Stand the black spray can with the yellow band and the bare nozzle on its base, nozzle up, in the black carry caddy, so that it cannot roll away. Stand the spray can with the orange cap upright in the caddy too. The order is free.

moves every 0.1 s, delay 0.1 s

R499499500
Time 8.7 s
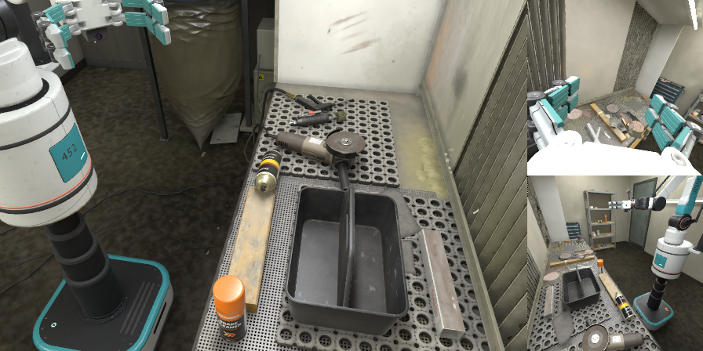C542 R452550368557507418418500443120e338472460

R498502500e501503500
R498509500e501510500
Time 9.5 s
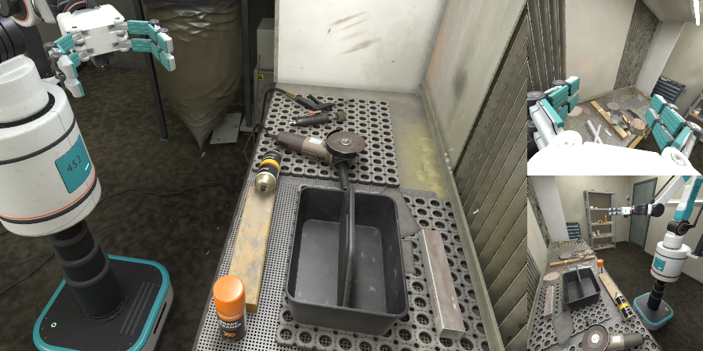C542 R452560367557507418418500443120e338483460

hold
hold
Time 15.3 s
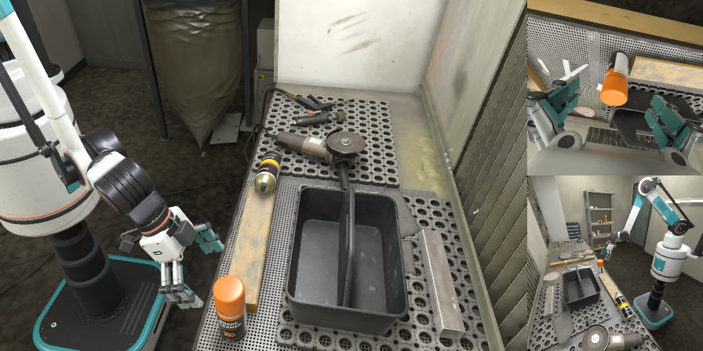C542 R473671356545589490522500598120e402522402

R518533498
R517533498
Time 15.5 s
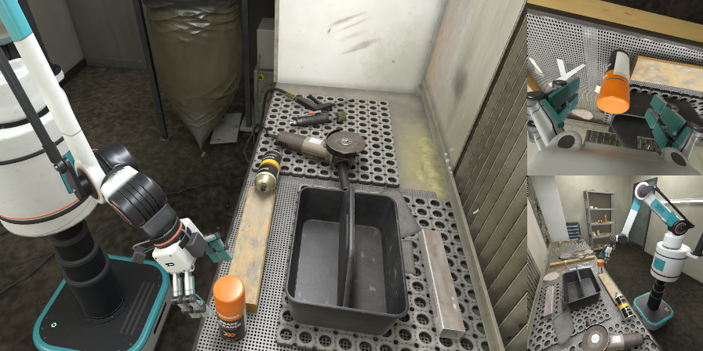C542 R477679355545589490522500598120e406529399

R514528498
R511522499500500500460
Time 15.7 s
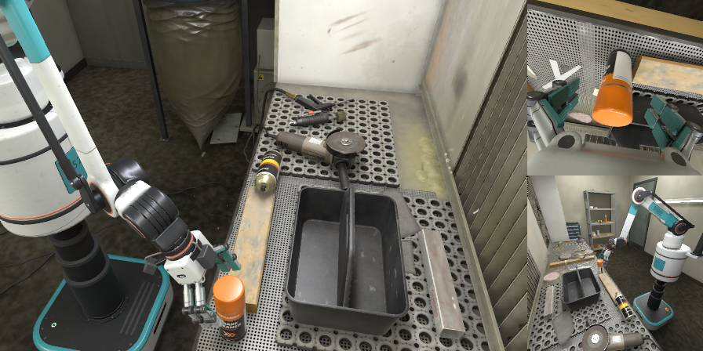C542 R480685355545589490522500598120e410536397

R508515499500500500460
R505510500500500500460
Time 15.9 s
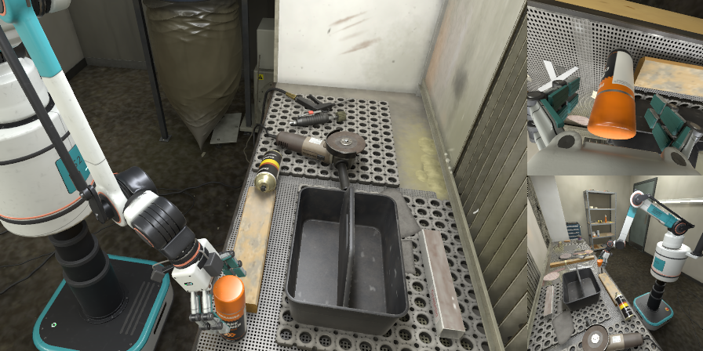C542 R482689354545589490522500598099e412540397

R502505500500500500460
R500501501500500500460
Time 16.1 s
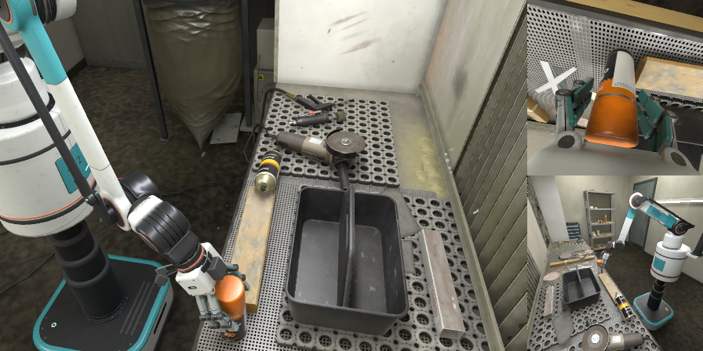C542 R482690354545589490522500598067e413542396

R499498501500500500460
R499498501499500500490
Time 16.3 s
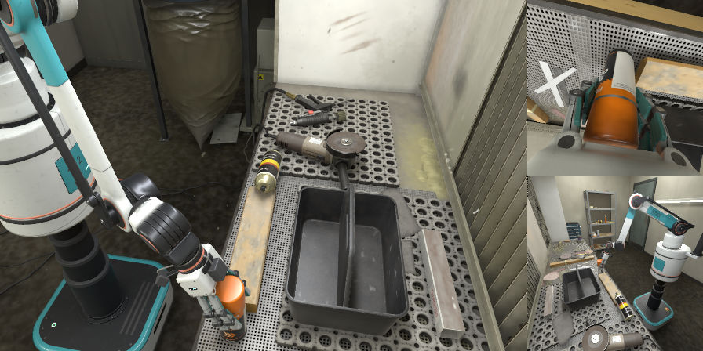C542 R482690354545589490522500598065e413542396

R499498501499500500490
R499498501500500500490
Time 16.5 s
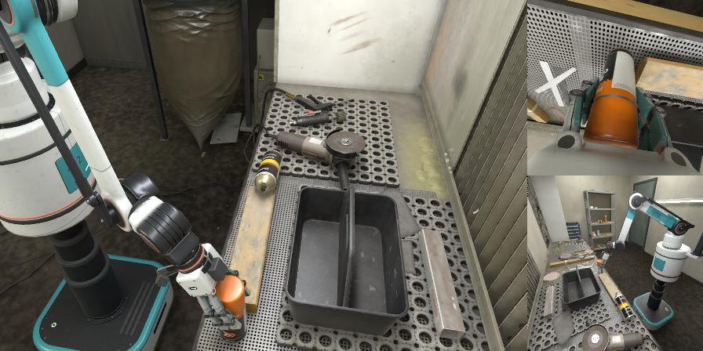C542 R482690354545589490522500598065e413542396

hold
hold
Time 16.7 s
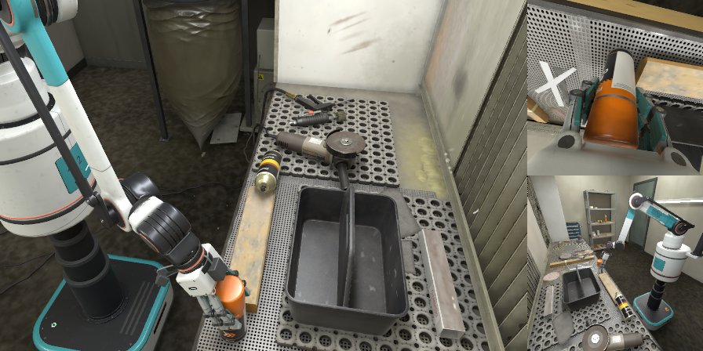C542 R482690354545589490522500598065e413542396

R499488501
R499477501
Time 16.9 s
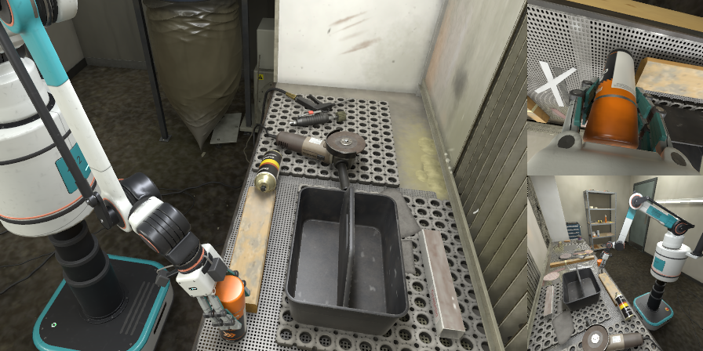C542 R482687354545589490522500598065e412540397

R499464502
R499453502
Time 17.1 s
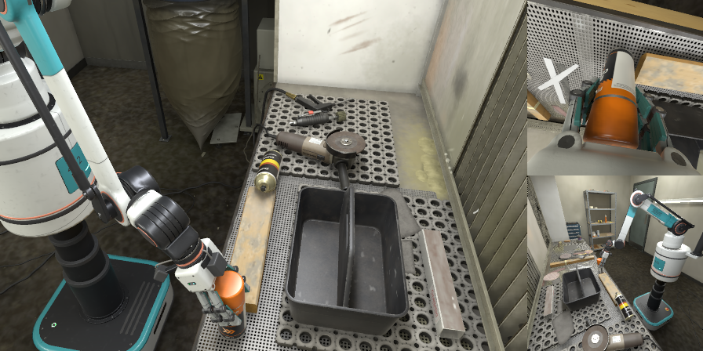C542 R482682354544589490522500598065e410534399

R499447501500499499500
R501446502
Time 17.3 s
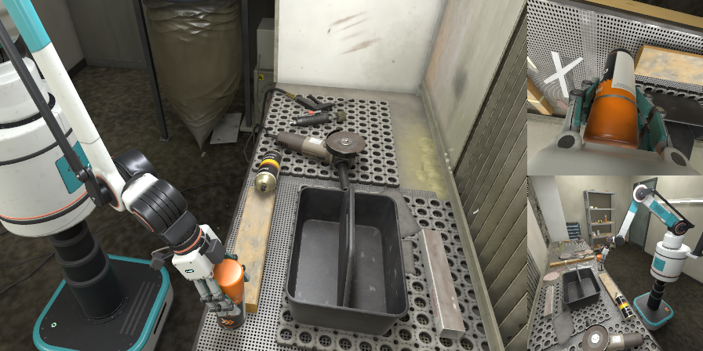C542 R482667354545589491521500598065e405525402

R509449505499499499500
R519453510
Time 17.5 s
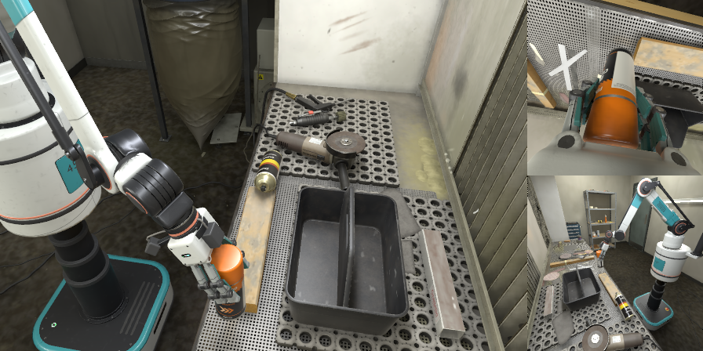C542 R484659355545589491521500598065e401518407

R531463516500499500500
R540475520
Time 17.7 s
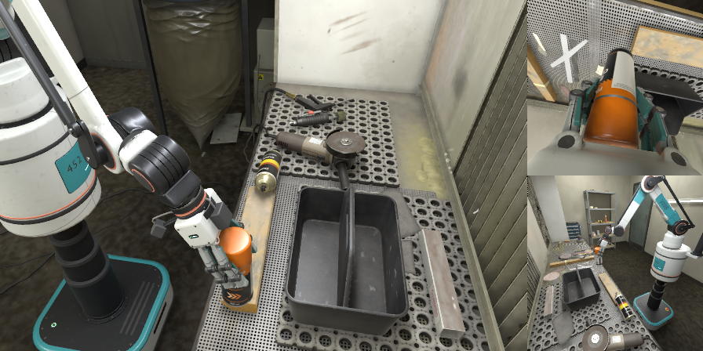C542 R493650359544589491520500598065e401514412

R546486522500499499500
R547493523
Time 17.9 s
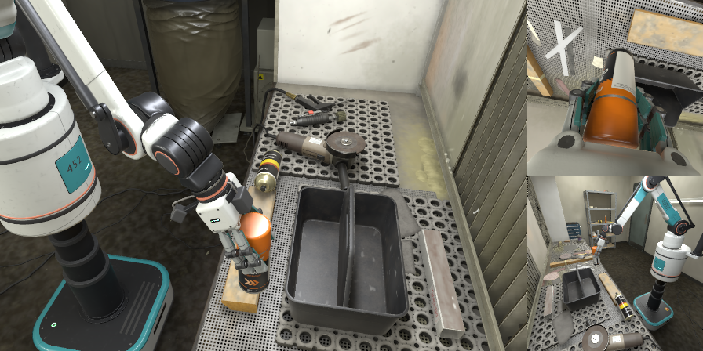C542 R501648363544589491519500598065e404514415

R547496523499499499500
R546497524
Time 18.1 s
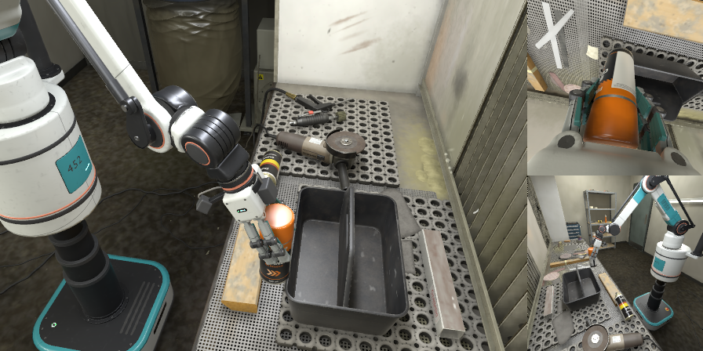C542 R511647367545589491519500598065e408517418

R544500523500499499500
R540502520
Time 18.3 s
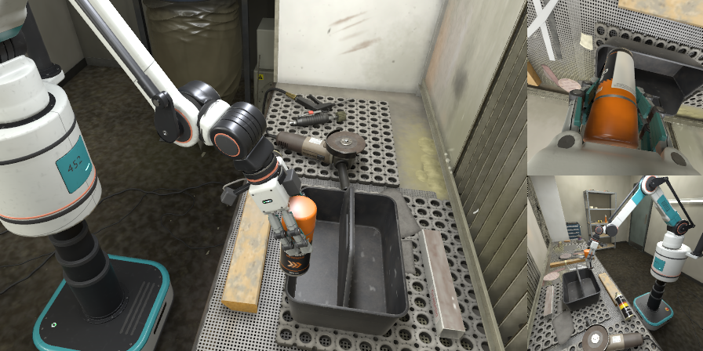C542 R524648373545589492518500598065e413520420

R531504515500499499500
R520505511
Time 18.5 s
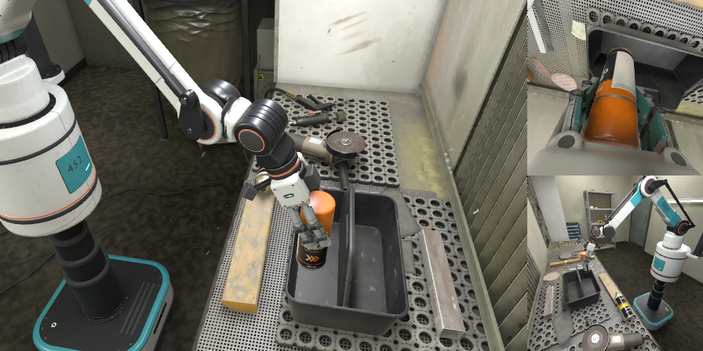C542 R529649376545589492518500598065e417524422

R509502506
hold
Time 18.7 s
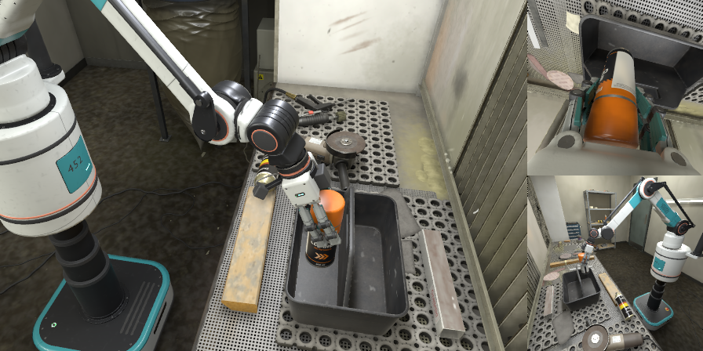C542 R532650377545589492517500598065e418525422

hold
hold
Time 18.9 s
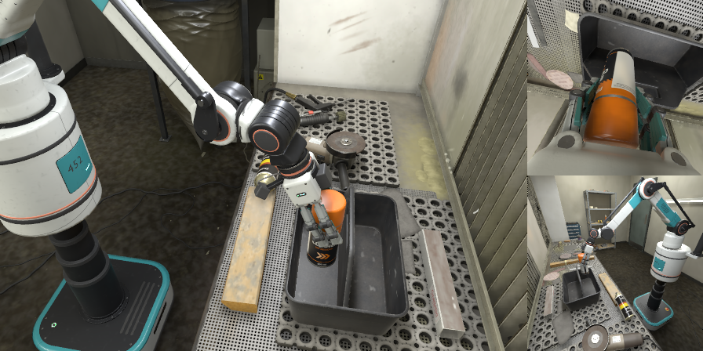C542 R532650377545589492517500598065e418525422

hold
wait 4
R498508500
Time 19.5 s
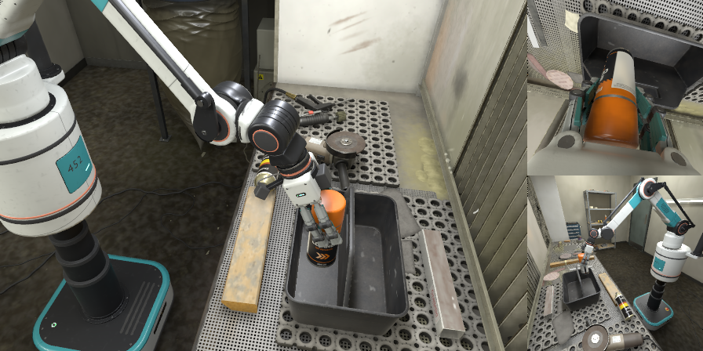C542 R532650377545589492517500598065e418525422

R498519499
R499527499500500501500
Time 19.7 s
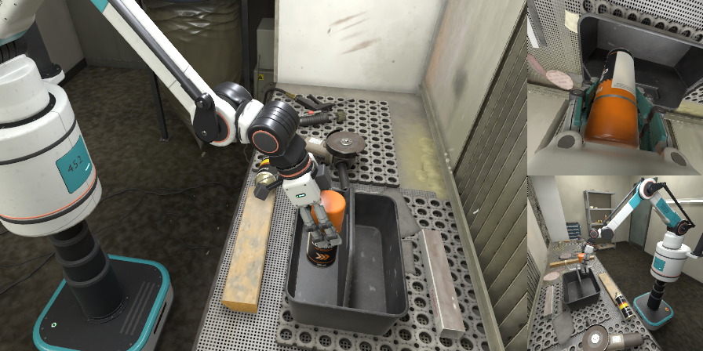C542 R532655377546589492517500598065e420528421

R498532500
R498535501
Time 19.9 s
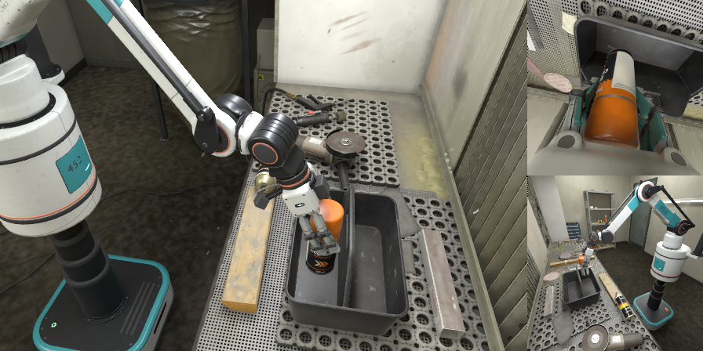C542 R532660376545589492517500598065e423533420

R499535501
R499534501
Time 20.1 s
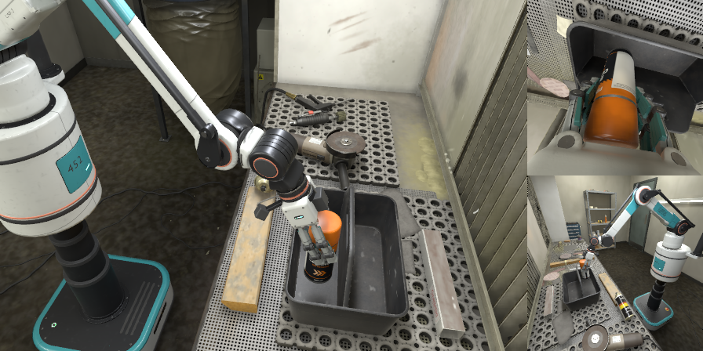C542 R532669377545589492517500598065e426539418

R499531501
R498523501
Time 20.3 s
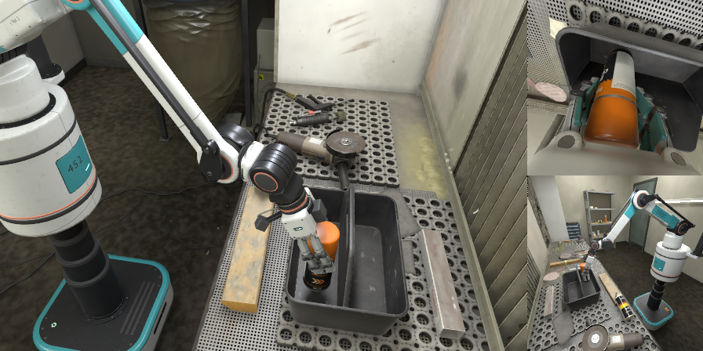C542 R532679377545589492517500598065e428544417

R498515501
R498510500
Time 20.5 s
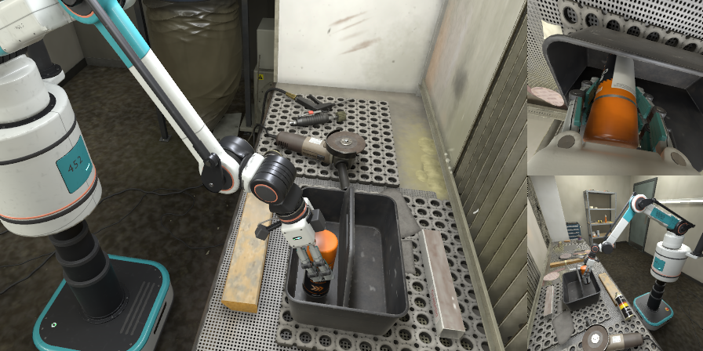C542 R532683377545589492517500598065e429547417

R499508500500500500531
hold
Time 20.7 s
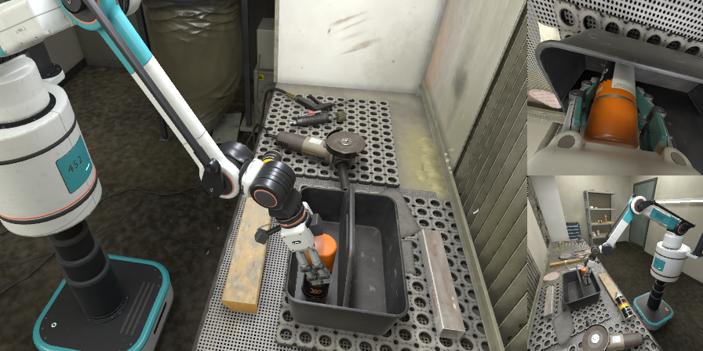C542 R532685377545589492517500598065e430549416

hold
hold
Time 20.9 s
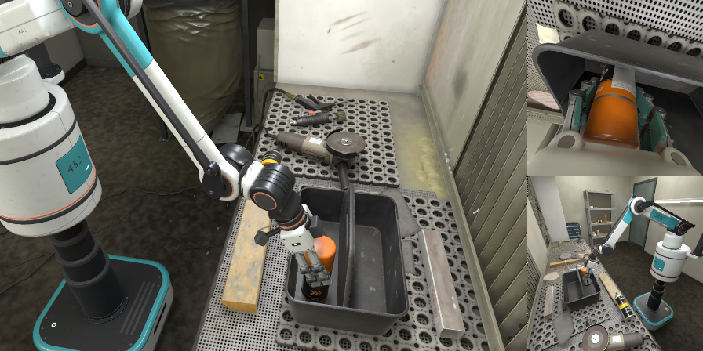C542 R532685377545589492517500598074e430550416

hold
hold
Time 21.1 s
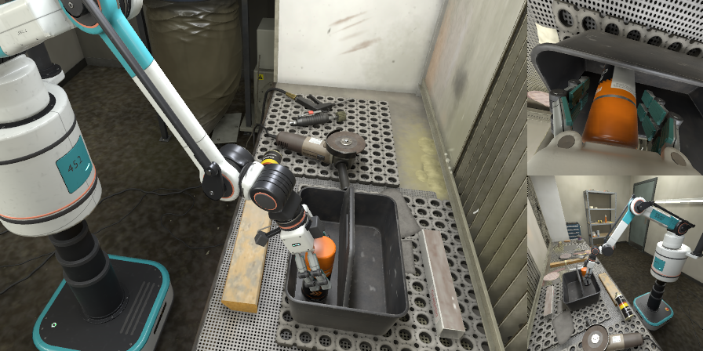C542 R532685377545589492517500598096e430550416

hold
hold
R494489502
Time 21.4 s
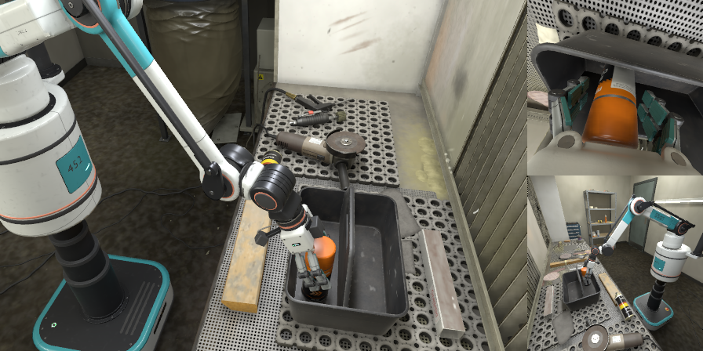C542 R532685377545589492517500598096e430550416

R489478503
R484468503
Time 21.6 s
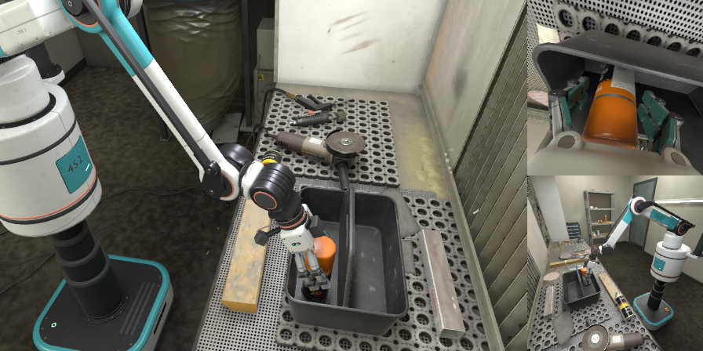C542 R530683377545589492517500598096e428545417

R483465503
R484468503505505500500
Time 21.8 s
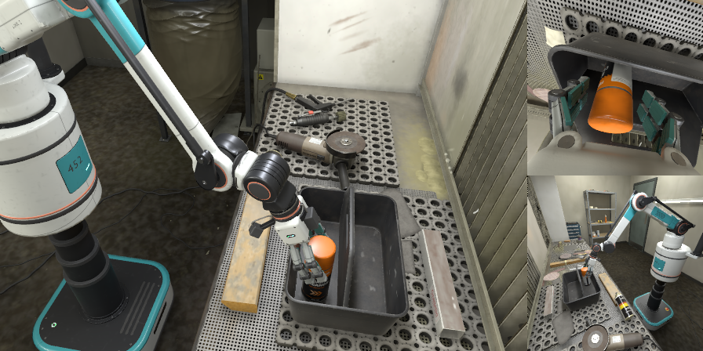C542 R526673378545589492517500598096e425538418

R487472503510510500500
R487471504513512501500
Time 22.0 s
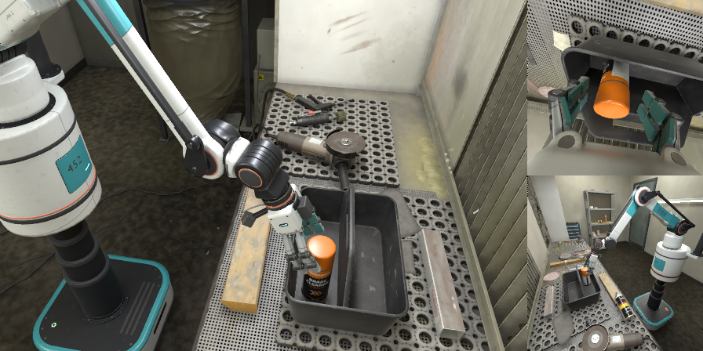C542 R523667378544590495525493597096e422532418

R486470506513513502524
R485474511513513502500
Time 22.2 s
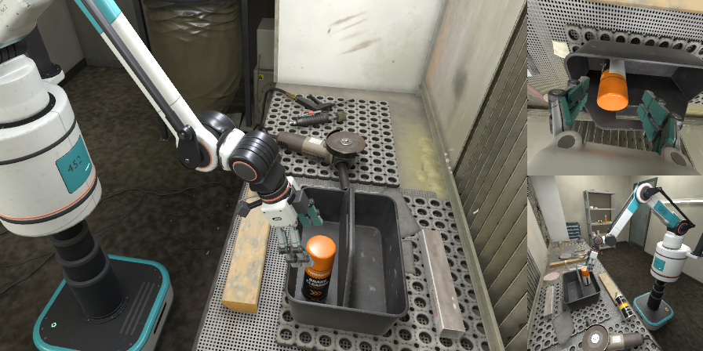C542 R520661379543590500535484592096e418527419

R486480517512512503500
R488487521512512503500
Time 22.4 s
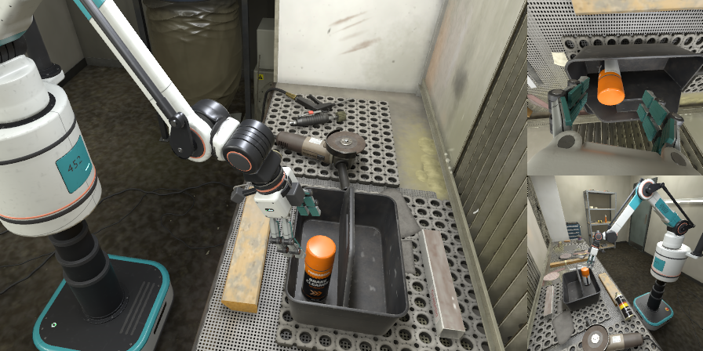C542 R518658382542591503542478588105e415523420

R490492524512512504500
R490497528512512505500
